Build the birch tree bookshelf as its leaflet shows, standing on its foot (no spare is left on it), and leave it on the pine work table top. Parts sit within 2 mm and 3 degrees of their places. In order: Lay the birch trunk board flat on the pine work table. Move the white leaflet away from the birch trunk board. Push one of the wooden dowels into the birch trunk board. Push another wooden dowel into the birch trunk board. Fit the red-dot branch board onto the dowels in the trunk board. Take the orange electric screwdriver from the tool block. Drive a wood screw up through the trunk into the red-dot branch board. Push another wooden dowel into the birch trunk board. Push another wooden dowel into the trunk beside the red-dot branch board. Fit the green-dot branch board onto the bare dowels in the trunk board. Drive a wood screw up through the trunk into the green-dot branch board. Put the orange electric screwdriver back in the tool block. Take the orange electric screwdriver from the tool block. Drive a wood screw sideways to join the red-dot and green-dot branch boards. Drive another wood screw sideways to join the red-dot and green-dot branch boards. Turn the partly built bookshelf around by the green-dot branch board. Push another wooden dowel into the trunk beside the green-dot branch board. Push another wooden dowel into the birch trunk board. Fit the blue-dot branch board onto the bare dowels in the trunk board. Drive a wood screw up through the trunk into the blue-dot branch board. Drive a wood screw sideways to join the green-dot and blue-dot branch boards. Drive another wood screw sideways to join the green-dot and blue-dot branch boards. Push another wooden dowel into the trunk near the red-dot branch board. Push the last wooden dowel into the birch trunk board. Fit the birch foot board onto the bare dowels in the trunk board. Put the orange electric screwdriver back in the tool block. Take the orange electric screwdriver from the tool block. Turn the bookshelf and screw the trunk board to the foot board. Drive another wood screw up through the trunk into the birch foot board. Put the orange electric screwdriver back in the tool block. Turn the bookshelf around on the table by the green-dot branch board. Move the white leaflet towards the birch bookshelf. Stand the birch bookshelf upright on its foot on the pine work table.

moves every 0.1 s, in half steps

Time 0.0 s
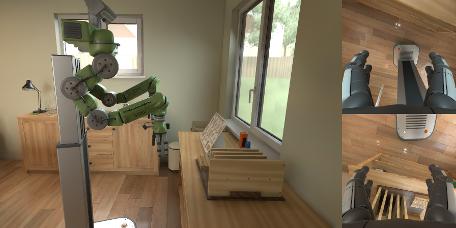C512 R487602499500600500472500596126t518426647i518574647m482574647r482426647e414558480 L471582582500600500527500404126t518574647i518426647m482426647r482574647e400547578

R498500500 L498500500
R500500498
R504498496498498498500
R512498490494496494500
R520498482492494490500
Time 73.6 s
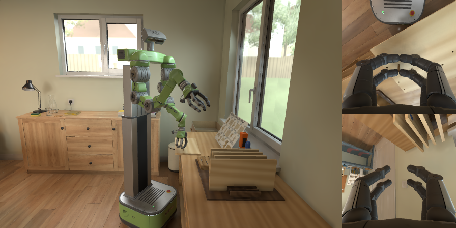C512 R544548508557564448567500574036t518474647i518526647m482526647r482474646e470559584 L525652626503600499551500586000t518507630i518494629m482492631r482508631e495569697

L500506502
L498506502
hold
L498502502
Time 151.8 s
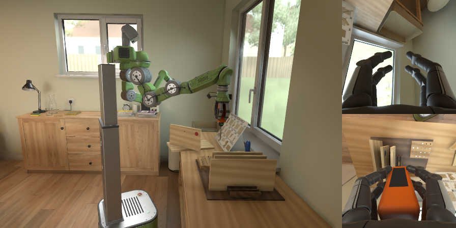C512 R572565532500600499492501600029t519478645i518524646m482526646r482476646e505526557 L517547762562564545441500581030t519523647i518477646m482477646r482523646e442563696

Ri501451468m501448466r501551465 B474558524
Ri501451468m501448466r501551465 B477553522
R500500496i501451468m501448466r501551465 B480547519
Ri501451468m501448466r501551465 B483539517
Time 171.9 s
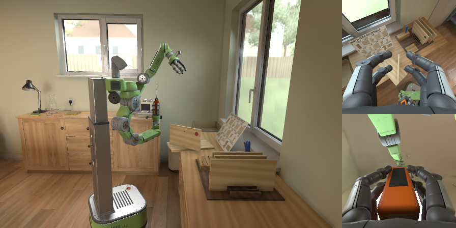C512 R470569671501400501499499400029t518478646i518523646m482526646r482476645e427627606 L523500651558573463446500416030t519523647i518477646m482477646r482523646e442517681

R496526500i502451468m501448466r501550465e500528500 L496528500e500528500
R496526500i502451468m501448466r501550465e500528500 L496528500e500528500
R498526500i502451468m501448466r501550465e500530500 L496526500e500528502
R498526500i502451468m501448466r501550465e500530500 L496526500e500528502
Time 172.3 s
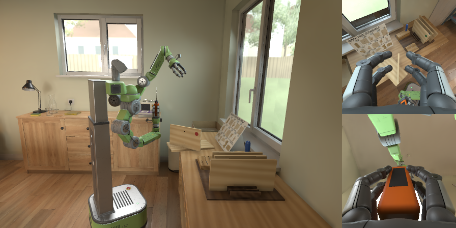C512 R470576670501400501499499400029t518478646i518523646m482526646r482476645e427633606 L523506650558573463446500416030t519523647i518477646m482477646r482523646e442523681

R498526502i502451468m501448466r501550465e500530500 L496528502e502530502
R496524502i502451468m501448466r501550465e500528500 L496526502e502530502
R496524500i502451468m501448466r501550465e498528498 L496524502e500526502
R496524500i502451468m501448466r501550465e498528498 L496526500e500528502
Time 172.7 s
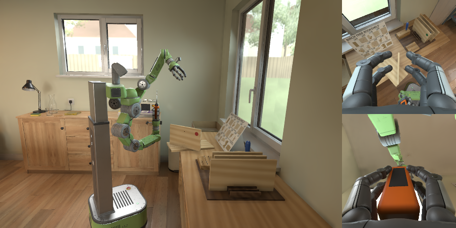C512 R470582671501400501499499400029t518478646i518523646m482526646r482476645e427639606 L523512651558573463446500416030t519523647i518477646m482477646r482523646e442529681

R498528500i502451468m501448466r501550465e500528500 L496530500e502532500
R498526500i502451468m501448466r501550465e500528500 L496528500e502530500
R498526500i502451468m501448466r501550465e500528500 L496526500e500528502
R496524502i502451468m501448466r501550465e500528500 L496526500e500528502
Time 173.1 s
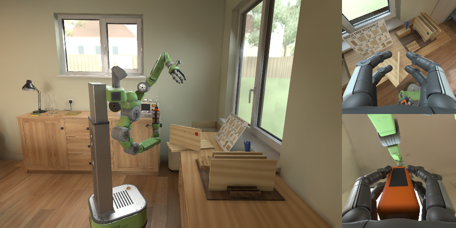C512 R470588670501400501499499400029t518478646i518523646m482526646r482476645e427645606 L523519650558573463446500416030t519523647i518477646m482477646r482523646e442535681

R496524502i502451468m501448466r501550465e500528500 L496526500e500528502
R498524500i502451468m501448466r501550465e500528500 L496526502e500528502
R498524500i502451468m501448466r501550465e500528500 L496526502e500528502
R498520500i502451468m501448466r501550465e500526500 L496522500e500524502
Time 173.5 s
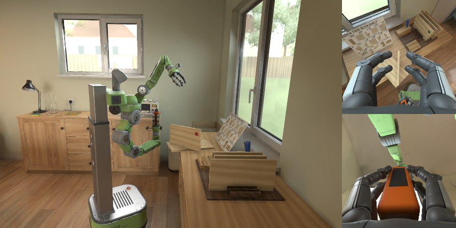C512 R470593670501400501499499400029t518478646i518523646m482526646r482476645e427651606 L523524650558573463446500416030t519523647i518477646m482477646r482523646e442541681

R496514502i502451468m501448466r501550465e498522498 L496514500e500516502
Ri502451468m501448466r501550465e500514500 Le500508502
Ri502451468m501448466r501550465
R498498500i502451468m501448466r501550465
